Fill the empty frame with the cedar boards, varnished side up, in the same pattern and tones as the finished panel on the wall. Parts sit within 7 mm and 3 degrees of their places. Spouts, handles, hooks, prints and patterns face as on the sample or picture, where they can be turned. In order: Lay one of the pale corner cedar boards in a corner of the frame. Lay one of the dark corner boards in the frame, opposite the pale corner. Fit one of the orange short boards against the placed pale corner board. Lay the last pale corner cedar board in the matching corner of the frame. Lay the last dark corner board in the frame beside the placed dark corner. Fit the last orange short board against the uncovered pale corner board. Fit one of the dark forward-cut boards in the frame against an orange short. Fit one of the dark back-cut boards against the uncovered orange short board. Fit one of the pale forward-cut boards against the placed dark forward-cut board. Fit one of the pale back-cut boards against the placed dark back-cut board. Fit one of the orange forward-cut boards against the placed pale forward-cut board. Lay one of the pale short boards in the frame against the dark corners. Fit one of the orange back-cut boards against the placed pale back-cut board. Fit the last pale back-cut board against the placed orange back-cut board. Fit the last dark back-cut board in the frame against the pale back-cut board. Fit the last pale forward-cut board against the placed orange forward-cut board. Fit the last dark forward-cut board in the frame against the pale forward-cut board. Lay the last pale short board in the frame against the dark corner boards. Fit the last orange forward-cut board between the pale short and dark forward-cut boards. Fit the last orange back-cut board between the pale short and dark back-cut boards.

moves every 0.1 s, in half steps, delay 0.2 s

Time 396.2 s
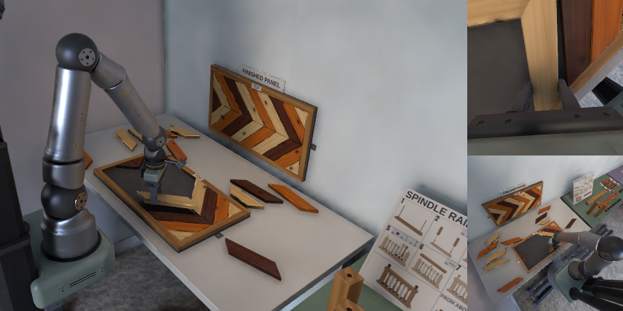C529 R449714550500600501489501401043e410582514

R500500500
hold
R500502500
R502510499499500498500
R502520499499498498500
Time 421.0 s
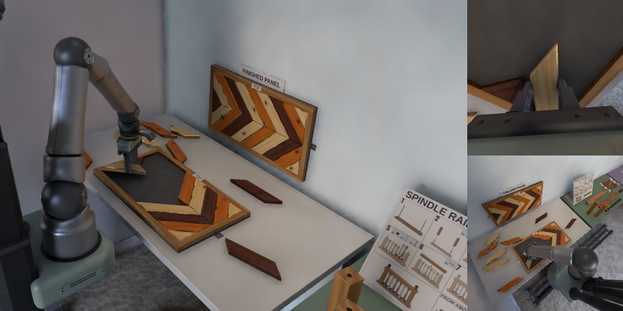C529 R419715599500600501478501402043e399591539

R500522500
R498524501
R496520501501500502500
R497514499
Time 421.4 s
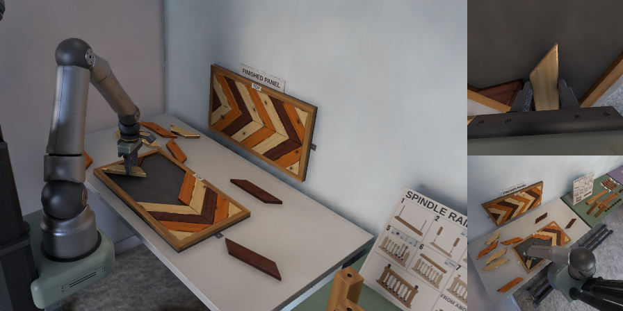C529 R419719599499600500477500403043e399593542

R500512500
R500508500
hold
hold
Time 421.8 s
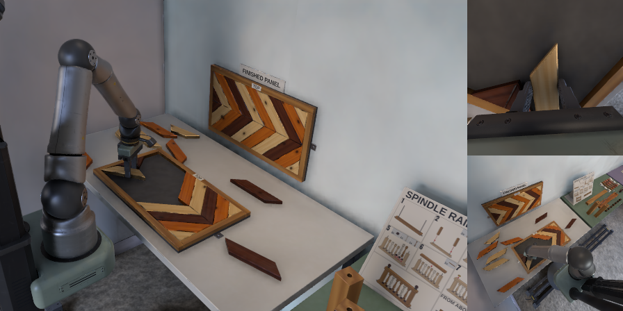C529 R419721599497600500477500403043e400594543

R500500500500500500500
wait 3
R500500500500500500510
hold
hold
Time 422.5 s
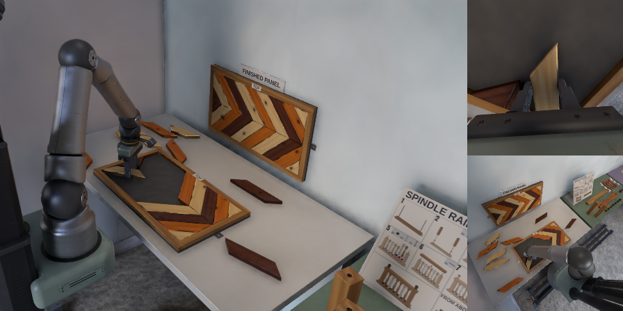C529 R419721599497600501478500403052e400594543

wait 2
R502494499512500492500
R503488501526500485500
R499490510526492488500
R498496523516484495500
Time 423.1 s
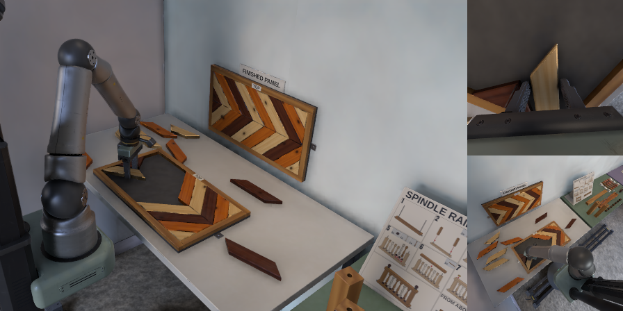C529 R419720599501600507478507403053e399591538

R497500528506478498500
R497500524502478499500
R497500514500486500500
R498500504
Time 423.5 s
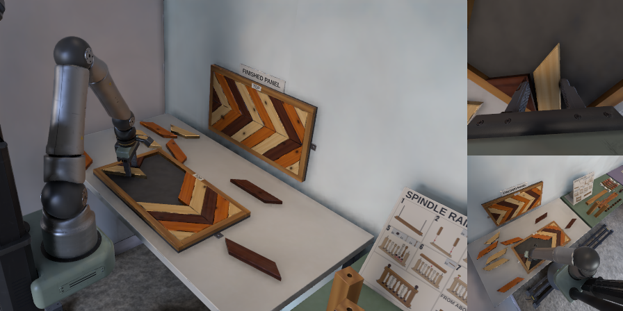C529 R418719603503598518491518402053e400591538

hold
hold
R500500500
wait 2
R501496497498500501500
R501490494
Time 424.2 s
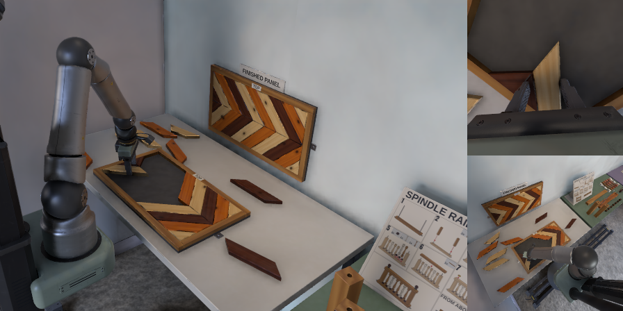C529 R418719604502598518494518402053e401591539

R501486494
R499484498
R493480504498502501500
R482476509498506501500
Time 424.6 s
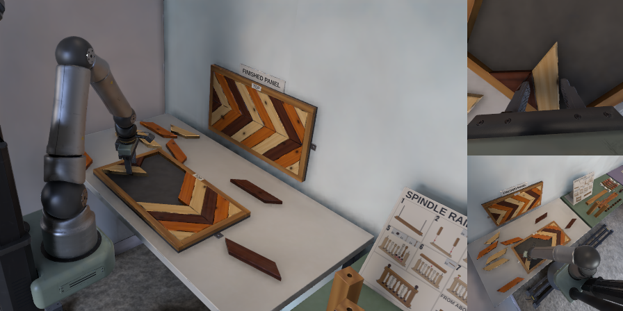C529 R418716603502599517494517402053e401590536

R456478524496518501500
R426482544494530502500
R403490557494538502500
R394496561491542501500
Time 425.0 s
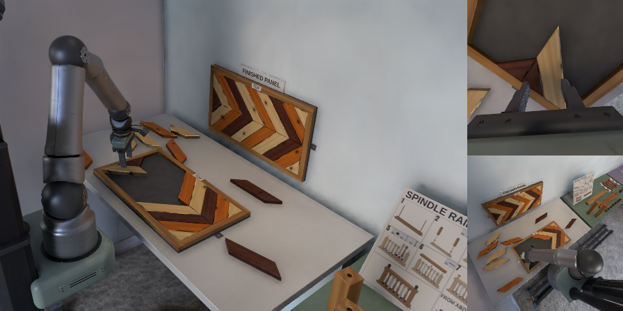C529 R408711609503599514481514403053e394591537

R387498565492544503500
R388500567493546504500
R389502564493546504500
R389508564493544504500
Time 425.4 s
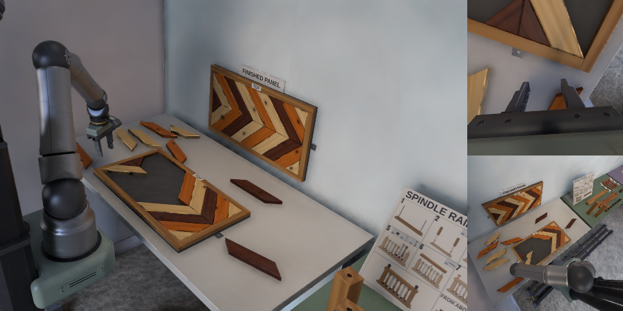C529 R384711623504600506450508414053e378599546

R395514559494542506500
R407522555496538508500
R434524539499526506500
R464524521499514503500
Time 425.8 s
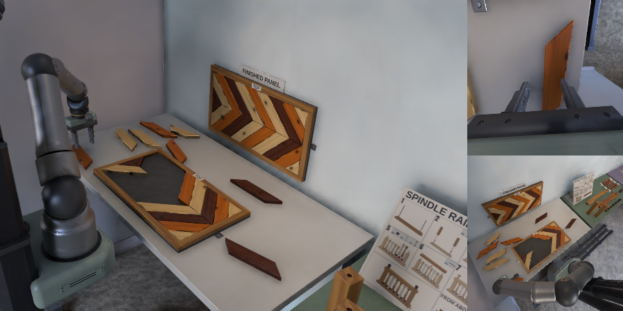C529 R361714636501600500425501434053e366612556

R487522509
R497524502500502500500
R500524500
R500524500
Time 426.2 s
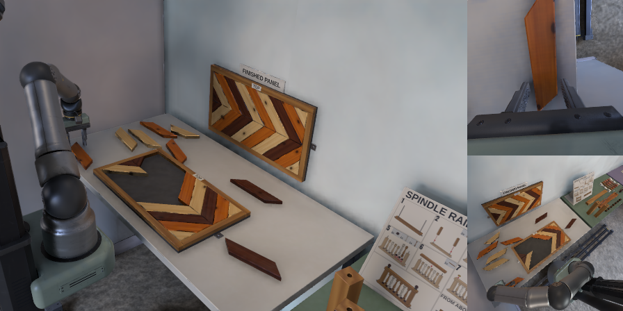C529 R356719638501600499421500439053e363617559

R500520500
R502512499
R500506500
hold
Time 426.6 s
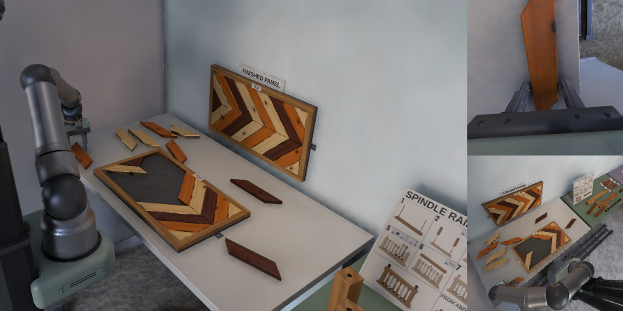C529 R356723638501600500420500439053e363619561

hold
hold
R503500501500500500460
R503500501500500500460
R500500500500500500490
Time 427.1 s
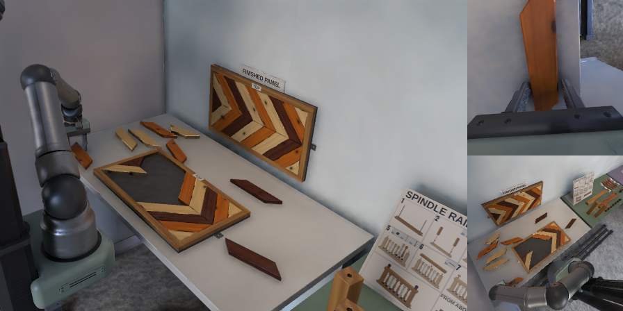C529 R356723638501600500421500439047e363619561

R500500500500500500490
R500496500500500500490
R500484500
R502470496
R509460492500498500500
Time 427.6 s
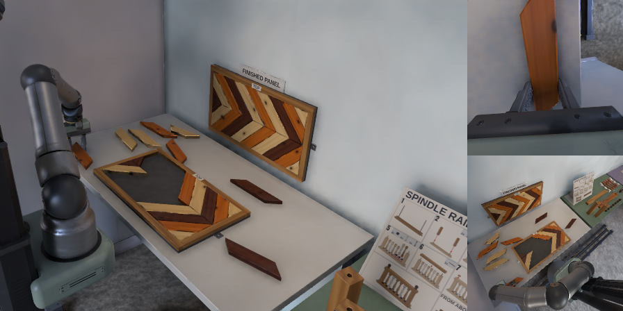C529 R356723638500600500421500439043e363619560

R523458477500492500500
R548464454500486500500
R570474432498480501500
R583484419498476501500
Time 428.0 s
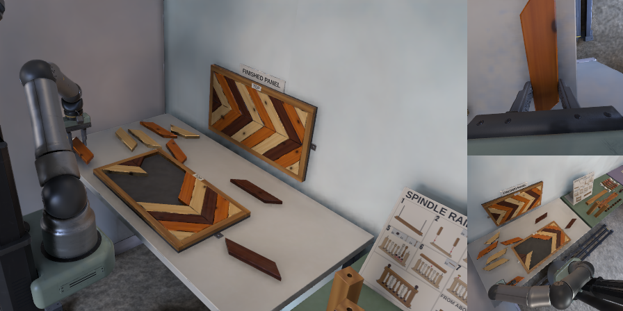C529 R360714635500600500423500436043e367610554

R590492414499474498500
R590496412499474498500
R590500412499474498500
R591500413499474498500
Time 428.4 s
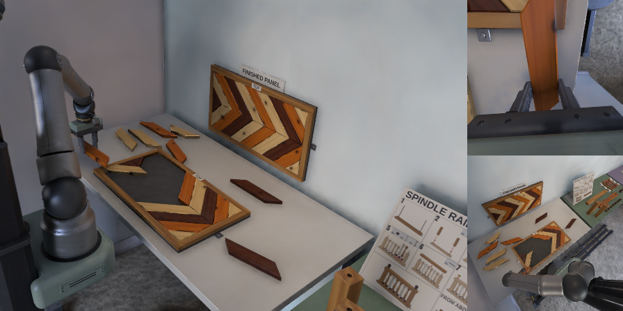C529 R379711617500600500436500423043e378597543

R591500413498474501500
R590500412498474501500
R589498413499474498500
R589498413499474498500
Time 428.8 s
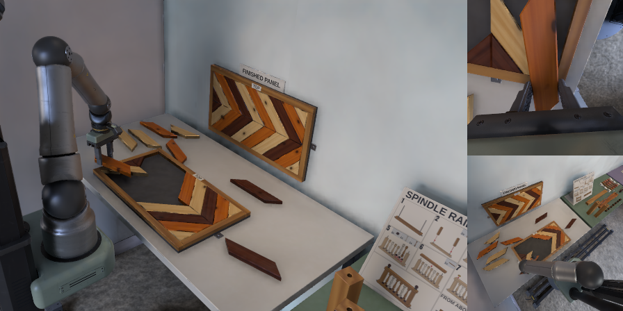C529 R399711598500600500453500412043e390588533

R591500413499474498500
R591504413499474498500
R586508417497474499500
R581512423498476501500
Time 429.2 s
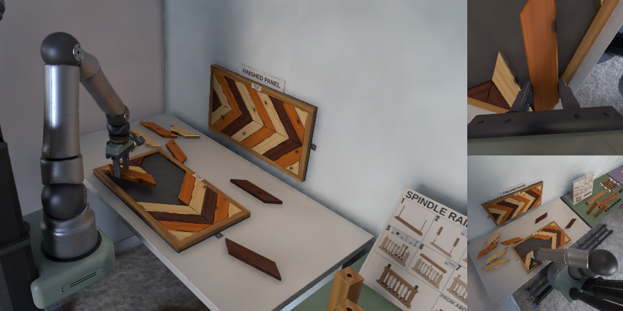C529 R419711578501600500472500404043e400584522

R566514437500480500500
R542514458499488498500
R521512481499494498500
R507508493
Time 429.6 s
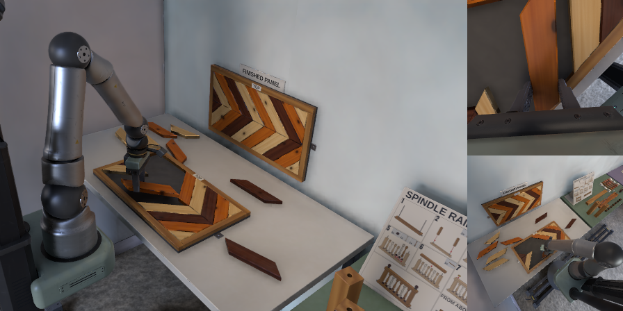C529 R436714563500600500488500401043e405583518

hold
hold
hold
R499510503
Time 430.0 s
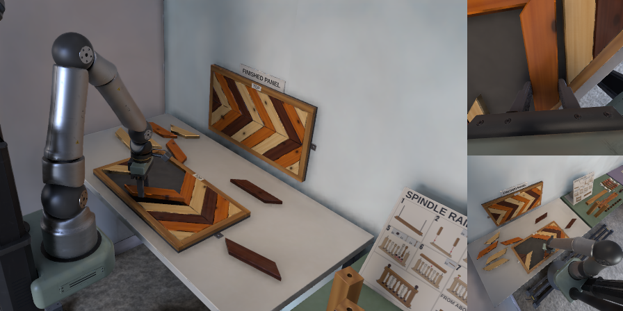C529 R437716561501600500490500401043e406583519

R499520503502500499500
R500522500502496499500
R501518497500494500500
R501514497500494500500
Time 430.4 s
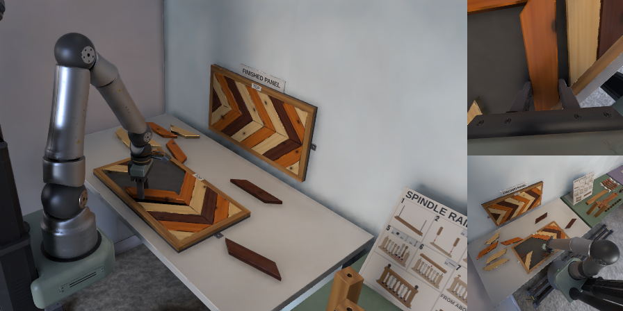C529 R437719562501600500491500400043e407584522

R499510498
R499504498500498500500
hold
hold
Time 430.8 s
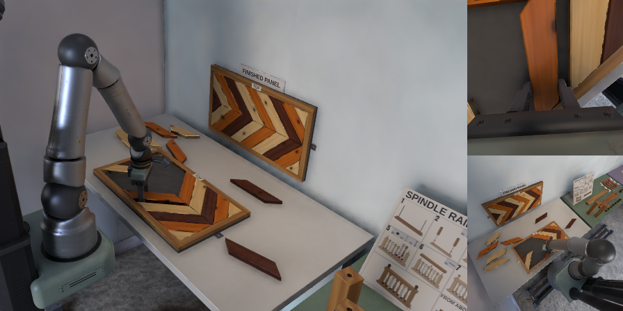C529 R437721561501600500494500400043e408585524

R500500500500500500510
hold
hold
hold
R500500500497500499500
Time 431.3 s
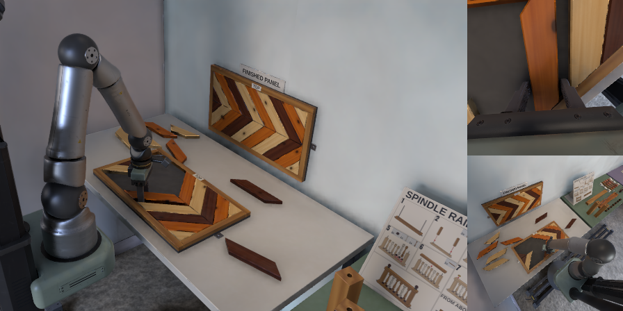C529 R437721561501600500494500400053e408585524

R497492502482500502500
R496484501471500503500
R507488488475500502500
R520496475487500502500
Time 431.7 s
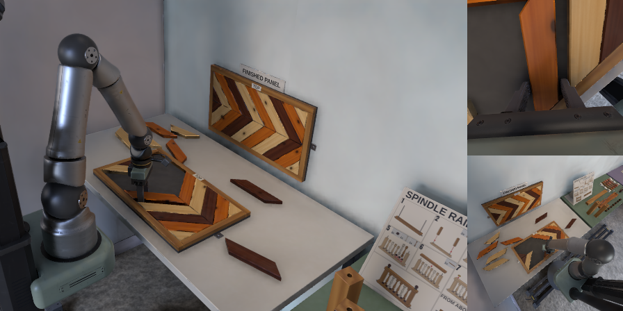C529 R437720562500600491494491401053e406586528

R523498473
R516500477
R509500485
R504500492
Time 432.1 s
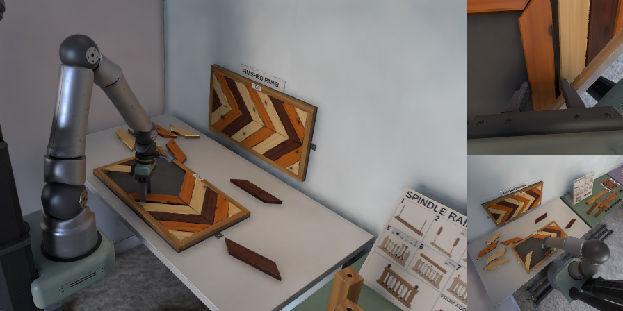C529 R440719557499598483494483402053e407586528

hold
R500500500
R499496506
R497490509503500501500
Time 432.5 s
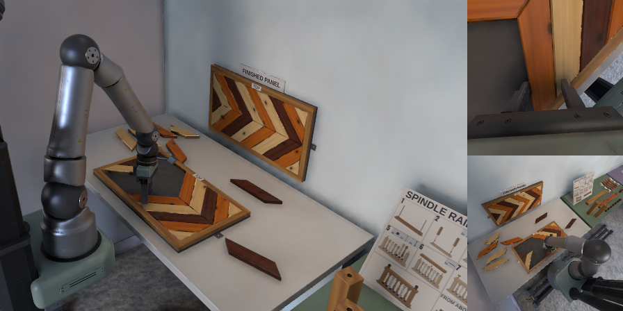C529 R441719556499598483494483402053e407586528

R498478508512500499500
R499468503518500498500
R500464500521500498500
R500468500521500498500
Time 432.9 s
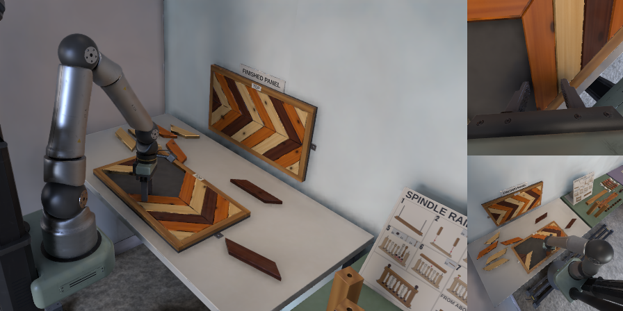C529 R441715557500599488494488401053e407584520

R502480499513500498500
hold
hold
hold
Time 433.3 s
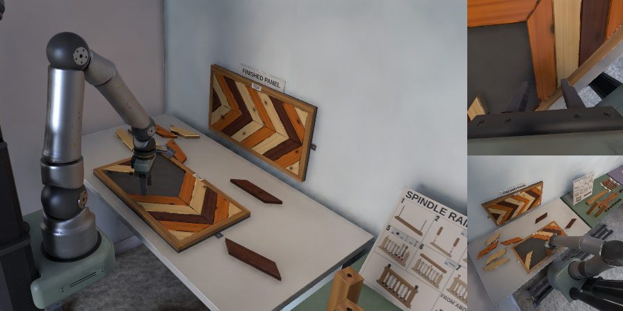C529 R441710557501600500494500400053e406581511

hold
B500506500
B500518499
B501531499
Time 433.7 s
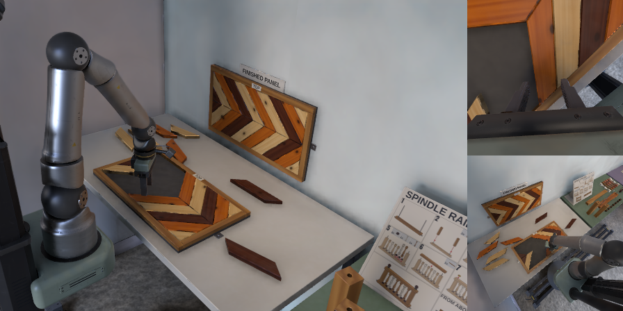C529 R441710557500600500494500400053e405581512

B501541499
B501550499
B502557499
B501561498
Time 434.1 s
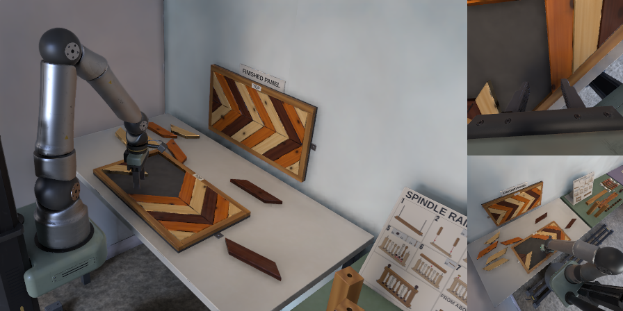C529 R429710570500600500494500400053e394581524

B501562498
B501562498
B501558498
B501552499
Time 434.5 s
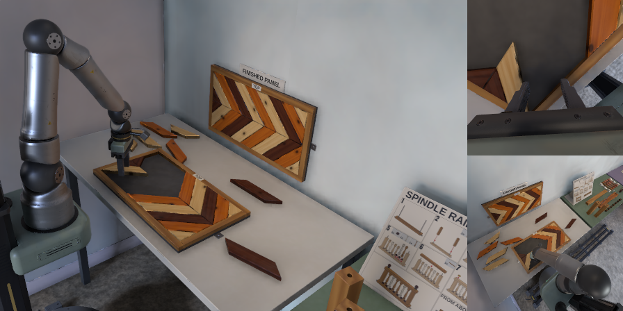C529 R411710590500600500493500400053e376581545

B500543499
B501533499
B501522499
B500510500
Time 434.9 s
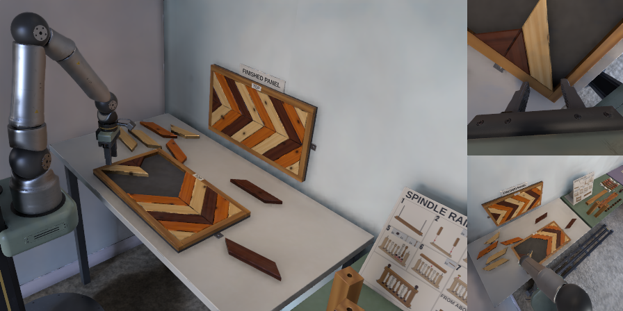C529 R398710605501600500493500400053e362581560

hold
hold
hold
hold
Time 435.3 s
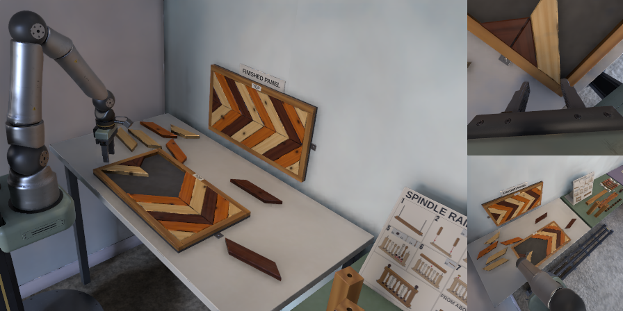C529 R397710607501600500493500400053e361581562

R499502510500504500500
R499502527500510500500
R498506562500520500500
R496510592500532500500
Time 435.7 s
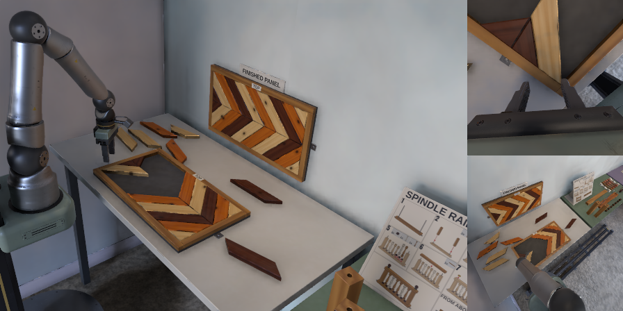C529 R397710610501600500489500401053e361582564

R494512614500540500500
R494512626500544500500
R493512631500544500500
R493512631503544501500
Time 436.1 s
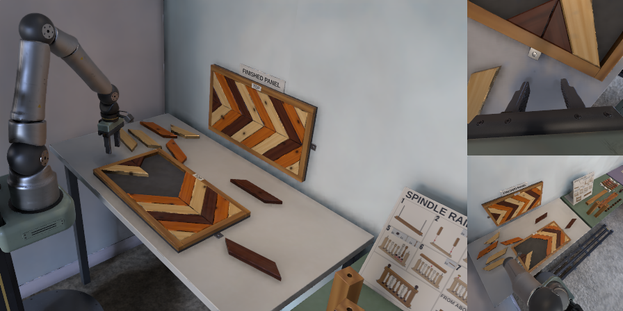C529 R395712633500600499461500408053e360588582

R494512629503546501500
R496512628500546500500
R494512621500542500500
R496512606502536499500
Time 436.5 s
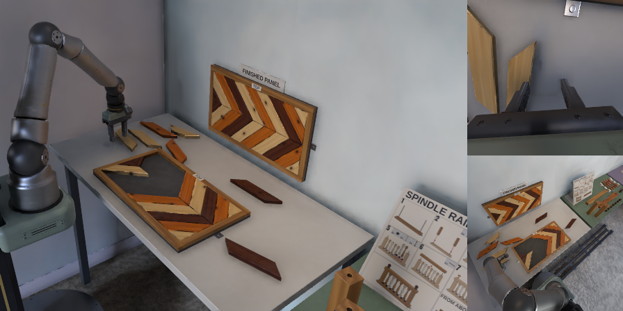C529 R393715662500600499432499427053e357600602

R499506570502524499500
R498504537503512501500
R500510514
R502522503
